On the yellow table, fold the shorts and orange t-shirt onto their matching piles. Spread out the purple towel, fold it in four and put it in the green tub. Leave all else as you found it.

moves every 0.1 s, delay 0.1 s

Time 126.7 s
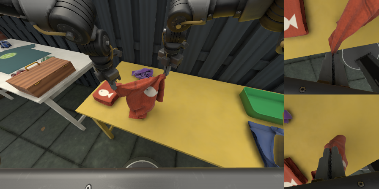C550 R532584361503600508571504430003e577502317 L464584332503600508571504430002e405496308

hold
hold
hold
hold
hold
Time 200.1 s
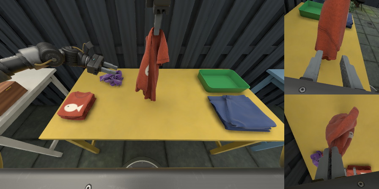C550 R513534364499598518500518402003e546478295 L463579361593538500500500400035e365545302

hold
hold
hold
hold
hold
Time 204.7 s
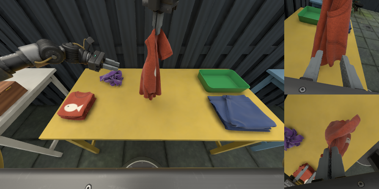C550 R513534363500599517579510440003e545475291 L467573361594534500500500400035e366545303

R500500499500485498500e500501502 L502496500
R500500499500489498500 L502498500
R501500500500492499500 L502498500
L501499500500500499500
hold
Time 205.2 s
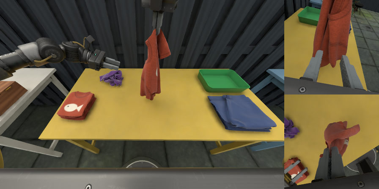C550 R513534363500599517590507457003e545475291 L468571361594534500500500400035e367544303

L500500499
hold
hold
hold
hold
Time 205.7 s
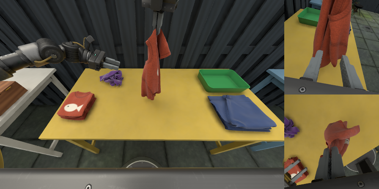C550 R513534363500599517590507458003e545475291 L468571361594534500500500400035e366544303

hold
hold
hold
hold
hold
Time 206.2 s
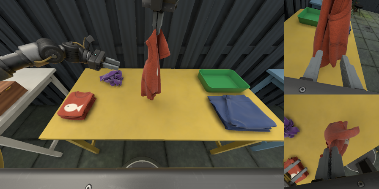C550 R513534363500599517590507458003e545475291 L468571361594534500500500400035e366544303

hold
hold
hold
hold
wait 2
R500500500500497499500 L503501500500501500500
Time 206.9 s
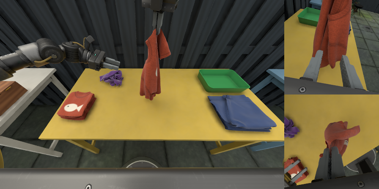C550 R513534363500599517590507458003e545475291 L468571361594534500500500400035e366544303

R500500500500494499500 L506503499500503500500
R500499500500490498500 L510505499500505500500
R500499500500487498500e500501502 L513506498500506500500
R500500500500485497500 L516507498500507499500
R500500500500485497500 L516508499500508499500
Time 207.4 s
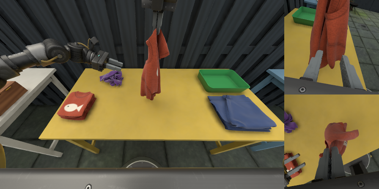C550 R513534364500599517596505471003e545475291 L472573361594533493493500400035e370545306

R500500500500485497500e500501501 L515508499500508499500
R500500499500485498500 L515507498500508499500
R500500499500485498500 L516507498500508499500
R501499500500485497500 L516507498500507500500
R501499500500485497500e499501501 L515507498500507500500
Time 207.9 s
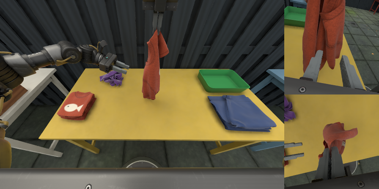C550 R513534363500599517600500497003e545475291 L479577360593532480479500402035e378546313

R500500499500486498500 L514507498499507500500
R499500499500488498500 L512506499499506499500
R500500500500491498500 L509504499500505499500
L505502499
hold
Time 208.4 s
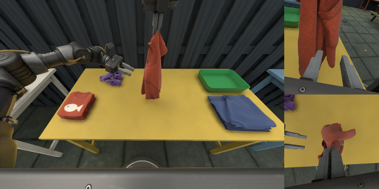C550 R513534364501598517599497517003e544475291 L485580359591531471469500405035e386547318

hold
hold
hold
hold
hold
hold
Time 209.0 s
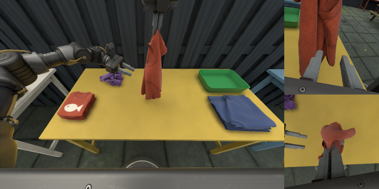C550 R513534364501598517598496517003e545475291 L485580359591531471469500405035e386547319

hold
hold
hold
hold
hold
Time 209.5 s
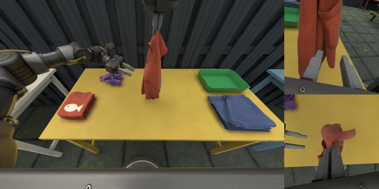C550 R513534364501598517599496517003e545475291 L485580359591531471469500405035e386547319

hold
hold
hold
hold
hold
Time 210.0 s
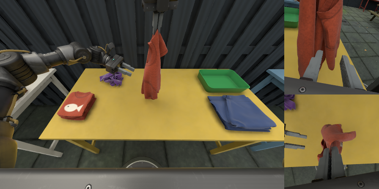C550 R513534364501598517599496517003e545475291 L485580359591531471469500405035e386547319

hold
hold
hold
hold
hold
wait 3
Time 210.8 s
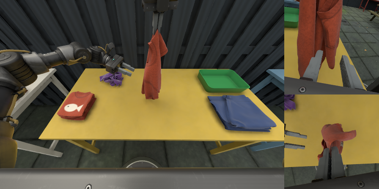C550 R513534364501598517599496517003e545475291 L485580359591531471469500405035e386547319

hold
hold
hold
hold
hold
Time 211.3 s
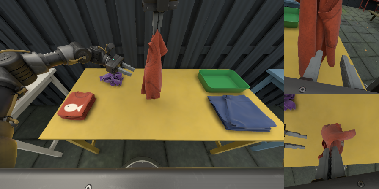C550 R513534364501598517599496517003e545475291 L485580359591531471469500405035e386547319

hold
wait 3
L503501499500500500505
L507504498
L512506496
L516508494
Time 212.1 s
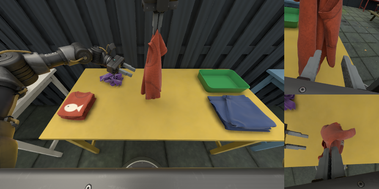C550 R513534364501598517599496517003e545475291 L487581359591531471469500405040e387548319

L518508493
L518509493
L518508494
L518507494
L519507493
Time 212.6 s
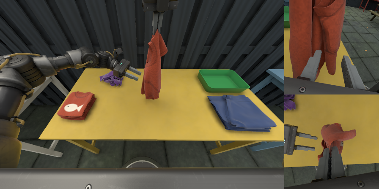C550 R513534364501598517599496517003e545475291 L496585356590531471469500405040e390551321

L519507493
L519506493
L518505494
L515504495
L511503496
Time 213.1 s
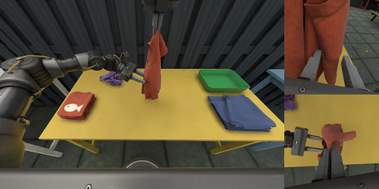C550 R513534364501598517599496517003e545475291 L505588353590531471469500405040e395554323

L506502498
hold
hold
hold
hold
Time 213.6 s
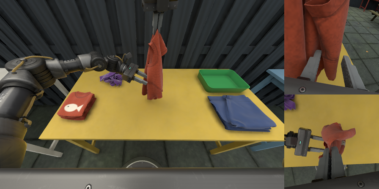C550 R513534364501598517599496517003e545475291 L507589352591531471469500405040e397555324

hold
hold
hold
hold
hold
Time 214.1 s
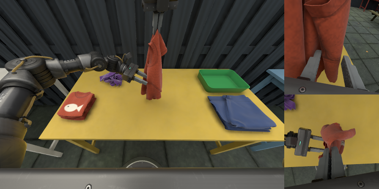C550 R513534364501598517599496517003e545475291 L507589352591531471469500405040e397555324

hold
hold
L500500500500500500460
hold
hold
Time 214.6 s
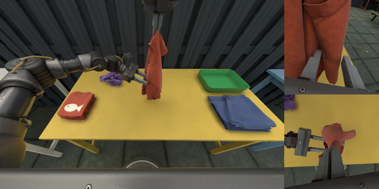C550 R513534364501598517599496517003e545475291 L507589352591531471469500405033e397555324

hold
hold
hold
hold
hold
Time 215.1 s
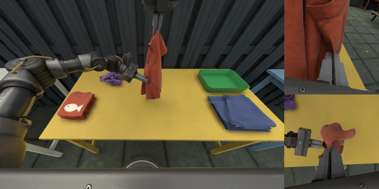C550 R513534364501598517599496517003e545475291 L507589352591531471469500405002e397555324

hold
hold
hold
hold
hold
hold
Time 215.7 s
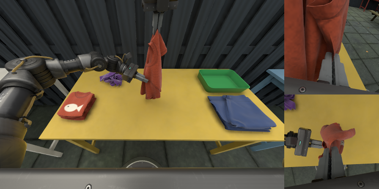C550 R513534364501598517599496517003e545475291 L507589352591531471469500405002e397555324

hold
hold
hold
hold
R501500500500501501500 L498498500500500501500
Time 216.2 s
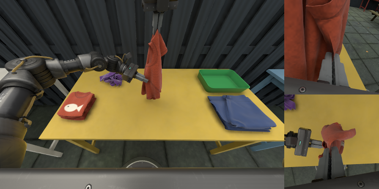C550 R513534364501598517599496517003e545475291 L507589352591531471469500405002e397555324

R501500500500503501500 L495496500501500502500
R502499501500506501500 L491494501502499503500
R502499501501509501500 L488492502502498504500
R503499502501512502500 L484489504503497506500
R504500502501514503500 L482488504503497507500
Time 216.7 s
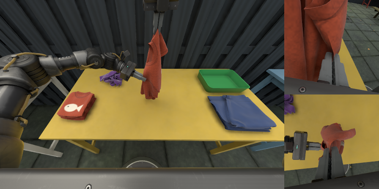C550 R514534364501598518600498508003e545476291 L503586353590535473471501404002e394551323

R505500502500515503500 L481486504504497508500
R506500502500516503500 L480486505504497509500
R505499503501517503500 L480485505505497509500
R505499503501517503500 L479484506505496510500
R505500503501517504500 L480483506505496510500e494467490
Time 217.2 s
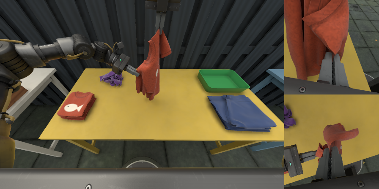C550 R516534365500598519598504481003e547477293 L493580355585549481476504403002e389539319

R506500504501518504500 L481482507505496511500
R507499504501518504500 L483483507504496511500
R506499504501518503500 L485483507504496511500
R505500503500517503500 L485483507505495511500
R505500504500517503500 L485482508505495512500
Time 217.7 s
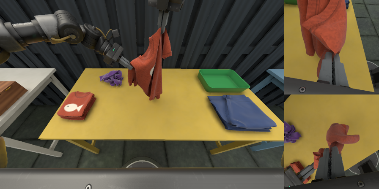C550 R519533367500598520588510453003e549478296 L484571359576565491482507402002e387524315

R506500504501518504500 L487482508505495512500
R506500504501518504500e507500502 L489482508504496512500
R507500504501518504500 L490482508504496513500
R507501504501517504500 L490481508505495514500
R506502504501517504500e506500501 L490481509505495514500
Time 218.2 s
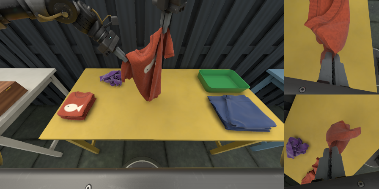C550 R521534369500598521569516429003e550479297 L478563363561579501487512401002e392509311

R506502505501517504500 L490481510505495514500
R506502505501518504500 L491481510504495514500
R506503505501518504500 L491481510504494514500
R507504505501518504500 L492480510505494515500
R507504505501517504500e507500502 L492480511505494515500
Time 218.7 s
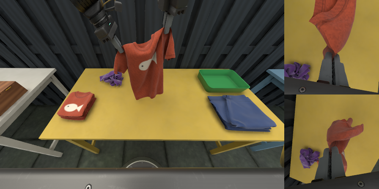C550 R524535372500597523543521412003e553480299 L473553368541591512493517402002e404494307

R507504505501517504500e507500501 L493480511505494515500
R506504505501516504500 L494481511504494515500
R505504505501515504500 L495481510504495515500
R506504505501515504500 L496482510504495514500
R505504504501513503500e506500500 L497485509503495512500
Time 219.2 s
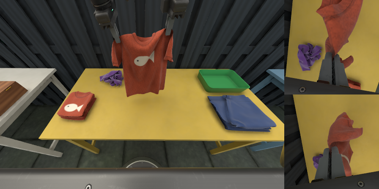C550 R527537375500597525516524404003e556481301 L470544373516596522497522403002e424483302

R504503503501510503500e504499499 L498487508503495510500
R502501502501508502500e503500500 L498490506502496508500
R502501502501506501500 L498493504502498506500
L499497502
hold
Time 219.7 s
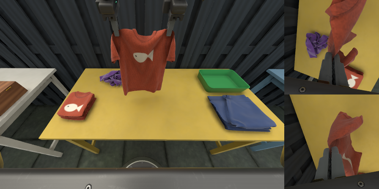C550 R529539376500597526501526403003e558482302 L469539376500597526499526403002e440481300

hold
hold
hold
hold
hold
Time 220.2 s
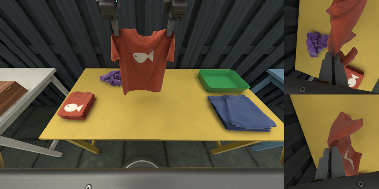C550 R529539376500597526500526403003e559482302 L469539376500597526499526403002e441481300

L500499500500499500500
hold
hold
hold
hold
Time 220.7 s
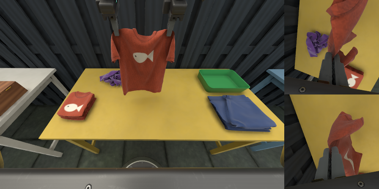C550 R529539376500597526501526403003e559482302 L469538376500597526500526403002e441481300

hold
hold
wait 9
R500500502501500501500 L499500502501500500500
R501500505 L499500506502500500500
R501500509503500500500 L499500509503500500500
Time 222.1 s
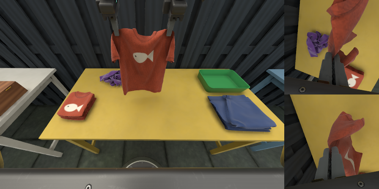C550 R529539377500596527500527404003e559482302 L469538377500596526500526404002e441481300

R501500512504500500500 L499500512504500500500
R502500515505500500500 L498500515505500500500
R503500518506500500500 L497500518506500500500e498508509
R503500521507500500500 L497500521507500500500
R503500524507501500500 L497501524508499500500
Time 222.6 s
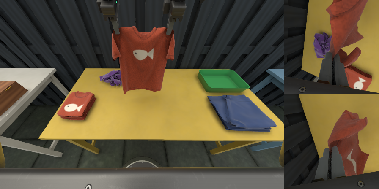C550 R530539384500594534500534406003e559484304 L468539384500594534499534406002e441483302

R503501526507501500500 L497501526508499500500
R502501527508500500500 L497500528509499500500
R503501529509500500500 L497501530509500500500e501514513
R503501530509500500500 L497501530509500500500e501517514
R503503532509500500500 L497502531509500500500e504519516
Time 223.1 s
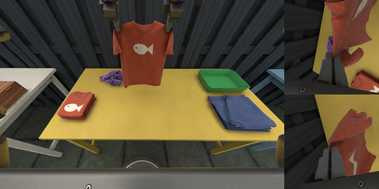C550 R531539397500589546500546411003e558488308 L467539397500589546500546411002e441488307

R502503534509500500500e493520516 L497503534509500500500e507520515
R502505537509500500500e490525519 L498505537509500500500e511522516
R502508539509500500500 L498508540509500500500e514525516
R502512540508500500500 L498511541509500500500
R501514538508500500500 L499514539508500500500
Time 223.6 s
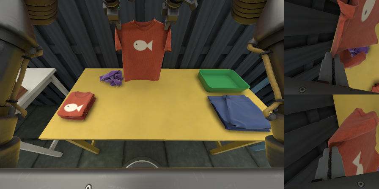C550 R533542414499582558500558418003e554498315 L466542415500582558500558418002e446499314

R501516531507500500500 L499517531507500500500
R501519521505501500500 L499519521505500500500
R501523508 L499522508
R500527497 L499526497e476503506
R501530488e537499504 L499531488
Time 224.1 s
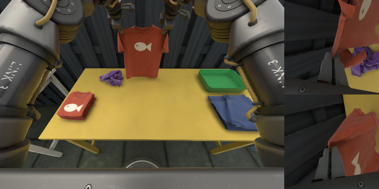C550 R533552425500577564499564423003e550509321 L465552425500577564500564423002e449510320

R500533483 L500534483
R500534481 L500534481
R500531481 L500531481500500500500
R500529480 L499529480
R499527479 L500527478
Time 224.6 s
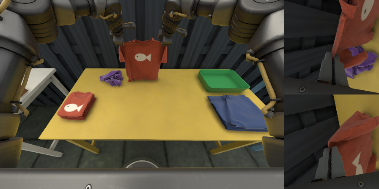C550 R533568417500577564499564423003e567510322 L465568418500577564500564423002e432510322

R500527477 L500526477
R500527476 L500527476
R501525475 L499526476
R500524474 L500525474
R500523473e513502498 L499523473
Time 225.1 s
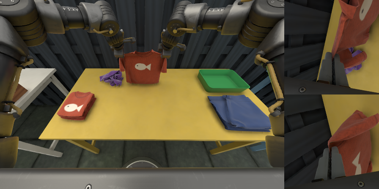C550 R533581406500577564499564423003e577513323 L465581406500577564500564423002e422512322

R500524471 L500523471
R500523471 L500523471
R500524470 L500523471
R501524470 L500524471
R500523470 L500524470
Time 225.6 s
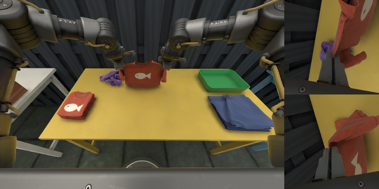C550 R533592392500577564499564423003e583515323 L465592392500577564500564423002e416514322

R500522471e503504501 L500523470
R500523471 L499522470
R500523470 L499523471
R500523471 L500523472
R500523472 L500524473
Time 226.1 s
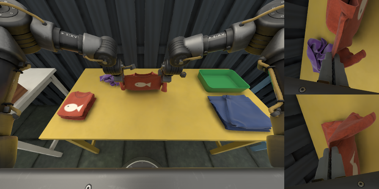C550 R533603378500577564499564423003e585518324 L465603378500577564500564423002e414517323

R500524473 L500524473e508506504
R500524473 L500524473e511508505
R500524473 L500523472
R499524472 L500523472
R500523473e483511506 L500524473
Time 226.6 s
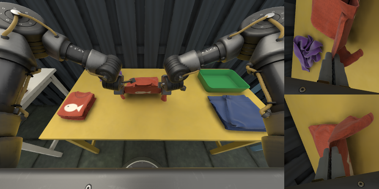C550 R532615364500577564499564423003e582524326 L465615365500577564500564423002e418522325

R500523473e480511506 L500524473
R500523473e474507505 L500523473
R500523473e471509505 L500523473e528510505
R500523473 L500523473e533510504
R500521474 L500522475
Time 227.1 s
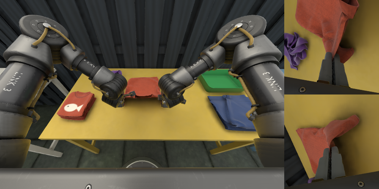C550 R532627351500577564499564423003e571529329 L465627351500577564500564423002e427529328

R500521474 L500521475
R500520476e460513502 L500519477e539514500
R499519477e454510499 L500519477e545510498
R500517479e455511497 L500517479e544512496
R500516481 L500516480e537516496
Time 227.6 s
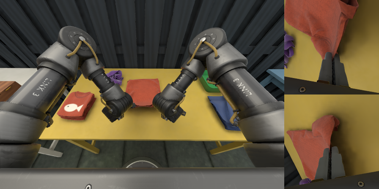C550 R532637339499577564499564423003e554536330 L466637340500577564500564423002e445535329

R500514483 L500514483
R500513485e464514493 L500513485
R500510487500500499500 L499511487
R500509489 L500509489
R500507491 L500507492
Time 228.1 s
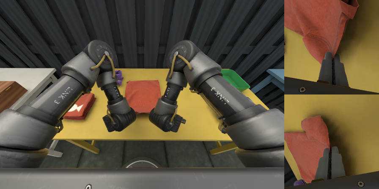C550 R532643332500577564500564423003e536543327 L465643332500577564500564423002e460543327

R500505494e492511498 L500505495
Re497508500 L500503497
R500501498
hold
hold
